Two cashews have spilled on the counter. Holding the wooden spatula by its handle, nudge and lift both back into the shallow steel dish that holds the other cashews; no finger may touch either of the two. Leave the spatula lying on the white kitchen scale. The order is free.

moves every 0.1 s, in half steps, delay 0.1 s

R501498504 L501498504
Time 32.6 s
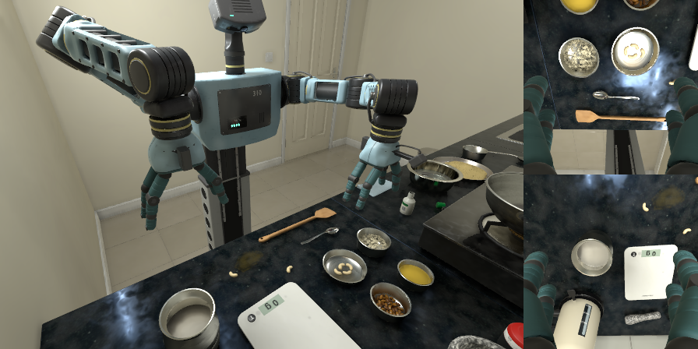C529 R470569349500600500583500555112t519434631i519566631m481566631r481434631e411505398 L569585385500600500417500444112t519566631i519434631m481434631r481566631e580544460

hold
hold
hold
hold
L499500503
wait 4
R499494503 L501494504
R499484503e505486497 L501484504e499486498
R499468503e505470497 L501470504e499470498
R501452504e505454497 L501454504e498456497
R501440504e506446498 L501440504e496446498
R501434504e506444498 L501434504e495442496
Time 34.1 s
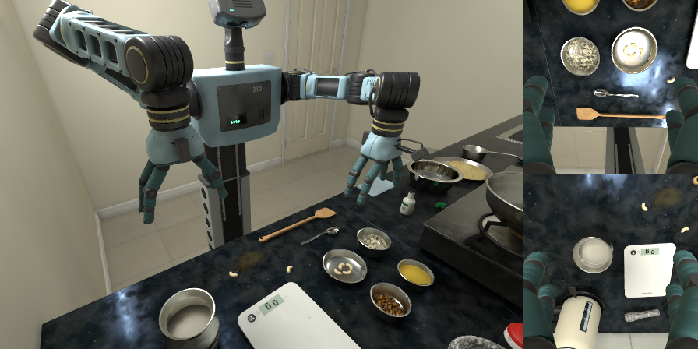C529 R470565349500600500583500555112t519434631i519566631m481566631r481434631e411501398 L569581385500600500417500444112t519566631i519434631m481434631r481566631e580540460

R501438504e506446498 L499438503e495444496
R501444504e505448497 L499444503e496448498
R499446503e505448497 L499446503e496448498
R499448503e505448497 L501446504e499448498
R499446503e505448497 L501446504e498448497
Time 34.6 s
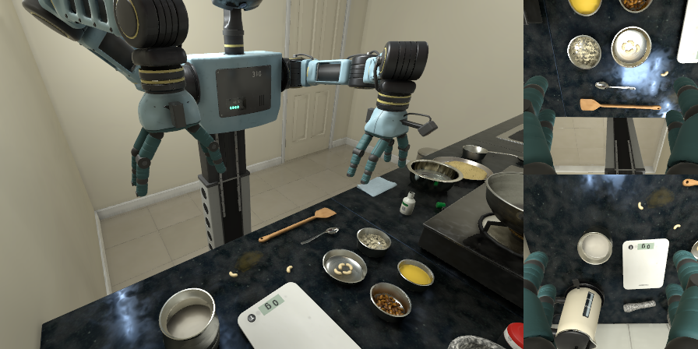C529 R470552349500600500583500555112t519434631i519566631m481566631r481434631e411489398 L569568385500600500417500444112t519566631i519434631m481434631r481566631e580528460

R501448504e505448497 L501448504e498448497
R501448504e505448497 L501448504e498448497
R501448504e505448497 L501450504e498448497
R501454504e504450495 L501454504e499452498
R501466504e504458495 L499468503e499462498
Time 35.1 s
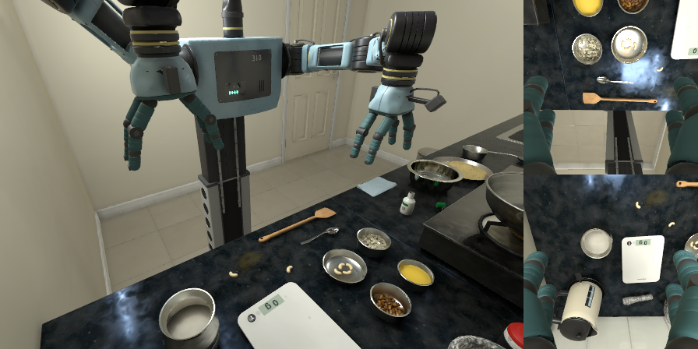C529 R470540349500600500583500555112t519434631i519566631m481566631r481434631e411478398 L569557385500600500417500444112t519566631i519434631m481434631r481566631e580516460

hold
L501494504
hold
hold
hold
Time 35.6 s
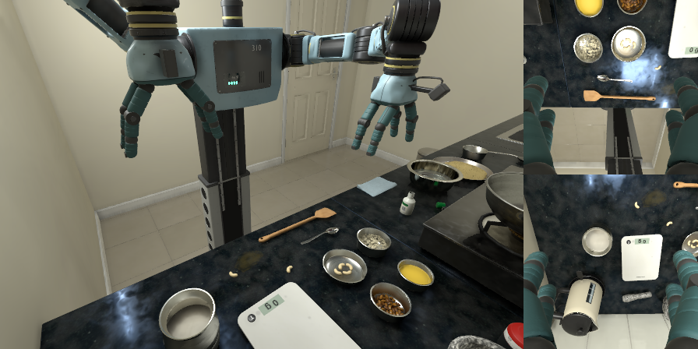C529 R470537349500600500583500555112t519434631i519566631m481566631r481434631e411472398 L569553385500600500417500444112t519566631i519434631m481434631r481566631e580511460

hold
R506508513t500508500i500492500m500492500r500508500e502508492 L509486511
R514522522t500512500i500488500m500488500r500512500e497516485 L521474517
R527544537t500511500i500489500m500489500r500511500e503516483 L540452529
R537558550t500511499i500490499m500490499r500510499e512510485 L555434540
R536558548t500511499i500489499m500489499r500511499e518506488 L565422548
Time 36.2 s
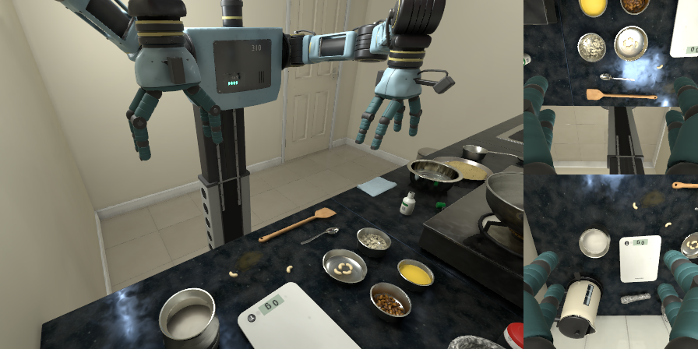C529 R472540352500600500583500555094t519445631i519555632m481555632r481444632e410474396 L572549387500600500417500444112t519566631i519434631m481434631r481566631e582510462

R529544541t500511493i500489496m500489496r500511496e513510487 L566420550e519456533
R516524525t500514486i500488489m500488489r500512489e507510488 L555434540e510456527
Rt500516483i500483482m500483482r500517482 L539450530e504458521
Rt500513486i500485484m500485484r500515484 L518472517e500478507
Rt500509491i500489488m500489488r500511488 L508486509e498490501
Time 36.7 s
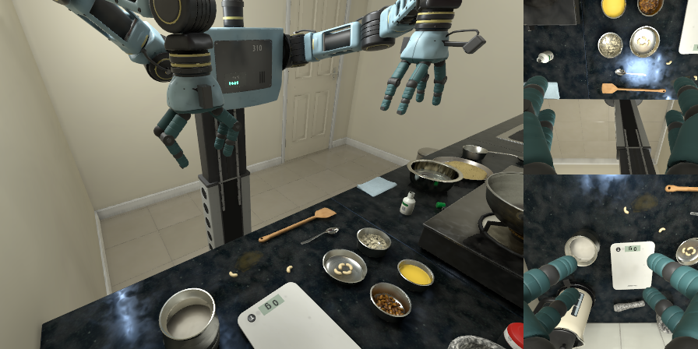C529 R478549359500600500583500555054t519467618i519537622m481537622r481463622e412476394 L585534396500600500417500444112t519566631i519434631m481434631r481566631e586501469

Rt500508496i500491493m500491493r500509493
Rt500503498i500492496m500492496r500508496
Rt500504499i500498498m500498498r500502498
Ri500497499m500497499r500503499
Rt500503499i500496498m500496498r500504498 L498498504
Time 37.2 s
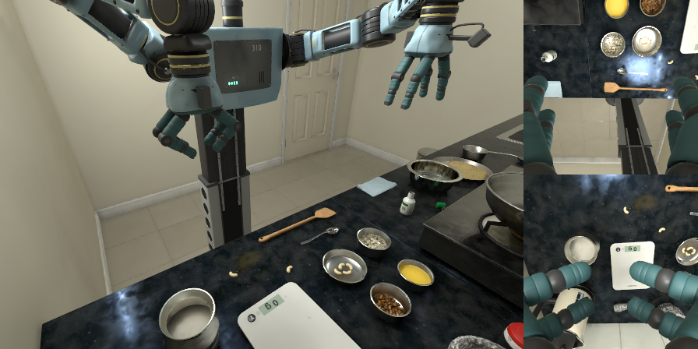C529 R478549358500600500583500555028t519478609i519522609m481522609r481478609e412476394 L586533396500600500417500444112t519566631i519434631m481434631r481566631e586500470

R499498506t500501500i500499500m500499500r500501500 L496498505
R499498506i500499500m500499500r500501500 L495498508
R499498506 L497498507
hold
hold
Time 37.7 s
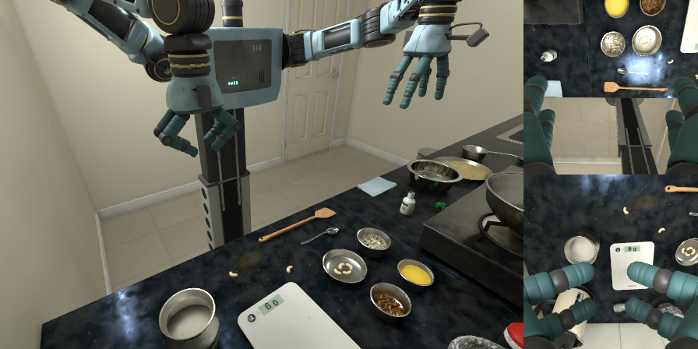C529 R478549359500600500583500555024t519480609i519520609m481520609r481480609e412476394 L586532397500600500417500444112t519566631i519434631m481434631r481566631e587500470

hold
hold
R494498499499500498500
R483498492498502497500
R468500480496504493500
R453502471493504490500e458514513
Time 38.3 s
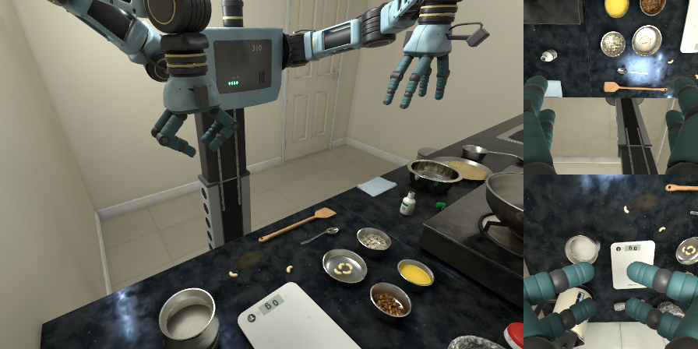C529 R476549358501600500584499555024t519480609i519520609m481520609r481480609e410476395 L586532397500600500417500444112t519566631i519434631m481434631r481566631e587500470

R438508464493504486500e447518518
R430516462491504482500e435528521
R427526464491504479500e426544522
R431540471491500475500e420560524
R442556481492494469500e422578523
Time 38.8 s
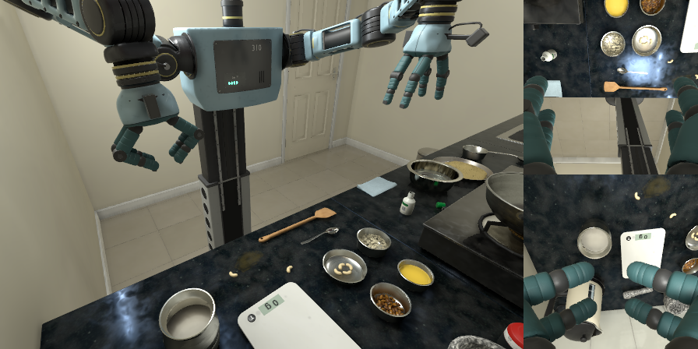C529 R463552349514599494585491553024t519480609i519520609m481520609r481480609e397482399 L586532397500600500417500444112t519566631i519434631m481434631r481566631e587500470

R468574495493486464500e427596519
R509586511493478457500e440616511
R568590532493464445500e460634497
R640574554489450424500e485652484
R707540568481444398500e512662471
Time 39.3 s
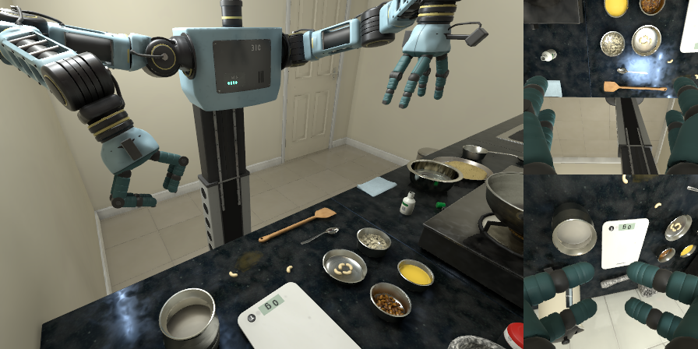C529 R464569350547588495568468566024t519480609i519520609m481520609r481480609e382503402 L585532397500600500417500444112t519566631i519434631m481434631r481566631e587500470

R741496565471454383500e541660464
R740458549464474383500e567638456
R716450526462500398500e583616455
R686466507466522422500e595604459
R662500499468536451500e606590462
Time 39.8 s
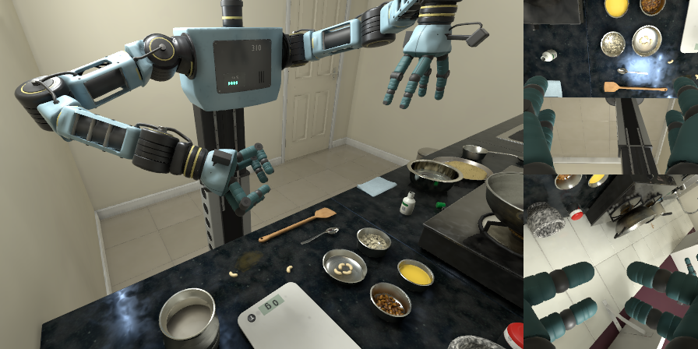C529 R513565360596528499515453587024t519480609i519520609m481520609r481480609e390535395 L586532397500600500417500444112t519566631i519434631m481434631r481566631e587500470

R642542505471542485500e614576466
R625586523473538520500e619560470
R607622550475528550500e621546476
R586648580476512573500e621532481
R558662608476494592500e619520484
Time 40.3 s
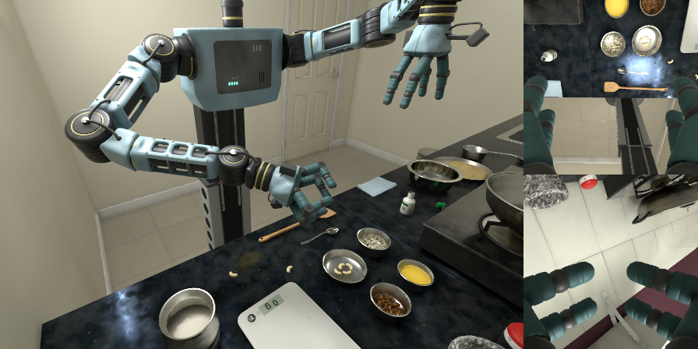C529 R543579363592525471536474590024t519480609i519520609m481520609r481480609e414551388 L586532397500600500417500444112t519566631i519434631m481434631r481566631e587500470

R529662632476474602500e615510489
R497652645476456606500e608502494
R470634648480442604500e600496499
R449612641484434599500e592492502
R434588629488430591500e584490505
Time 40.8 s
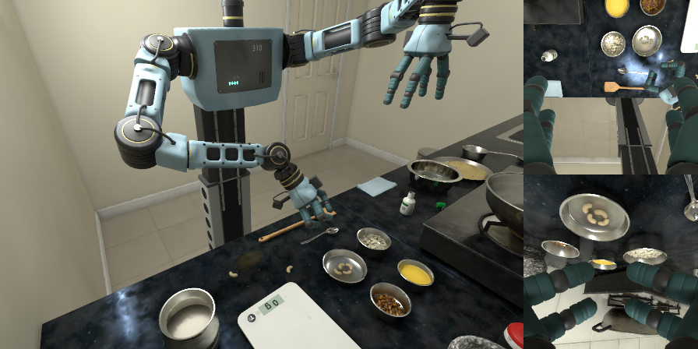C529 R545613391559578480516514598024t519480609i519520609m481520609r481480609e437554386 L586532397500600500417500444112t519566631i519434631m481434631r481566631e587500470

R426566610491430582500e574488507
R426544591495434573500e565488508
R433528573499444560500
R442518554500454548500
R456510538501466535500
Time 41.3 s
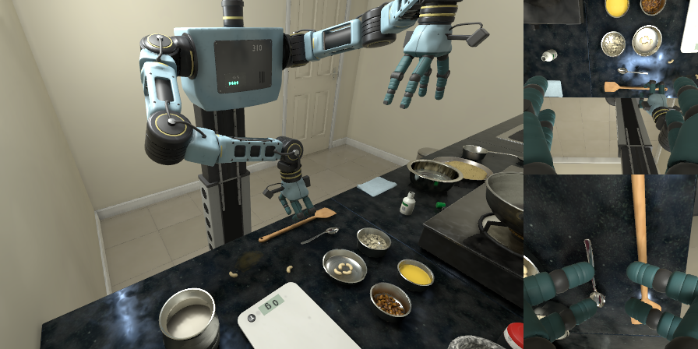C529 R529626413515599493460513591024t519480609i519520609m481520609r481480609e452552387 L586532397500600500417500444112t519566631i519434631m481434631r481566631e587500470

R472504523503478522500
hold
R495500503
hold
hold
